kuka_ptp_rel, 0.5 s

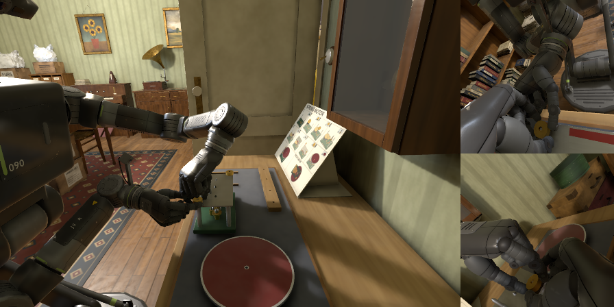R joints 16 -2 -61 109 -70 -83 146, 453 43 109, 90 40 -19, 40 -91 0, 15, tips 14 27 124, 15 69 125, 7 45 63, -10 43 56, -22 42 51. L joints 77 18 -62 77 103 -103 -83, 458 44 114, 0 1 -100, 80 60 0, 16, tips 20 -25 124, 15 -68 126, 6 -44 64, -10 -41 57, -22 -42 51. Torso joints 201. Base. Camera 563 -472 431, -3 94 -35, 100 2 -3

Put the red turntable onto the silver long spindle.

R: PTP_REL {A1 -1.04, A2 3.38, A3 0.00, A4 5.85, A5 2.37, A6 1.44, A7 -2.83}
R: GRIP(20.0)
R: SET_thumb({thumb_x 0.8, thumb_y -3.9, thumb_z 0.3})
R: SET_index({index_x 0.0, index_y 0.3, index_z -0.1})
R: SET_middle({middle_x 0.0, middle_y -2.3, middle_z 7.3})
R: SET_ring({ring_x 0.5, ring_y -1.8, ring_z 5.7})
R: SET_little({little_x 0.3, little_y -1.4, little_z 4.4})
L: PTP_REL {A1 1.13, A2 0.20, A3 1.07, A4 0.55, A5 0.86, A6 -0.19, A7 2.83}
L: GRIP(19.9)
L: SET_thumb({thumb_x -2.2, thumb_y -1.1, thumb_z 0.0})
L: SET_index({index_x 0.0, index_y 1.0, index_z -1.0})
L: SET_middle({middle_x 0.0, middle_y 1.3, middle_z 4.3})
L: SET_ring({ring_x 0.0, ring_y 0.3, ring_z 3.7})
L: SET_little({little_x 1.0, little_y 2.4, little_z 5.9})
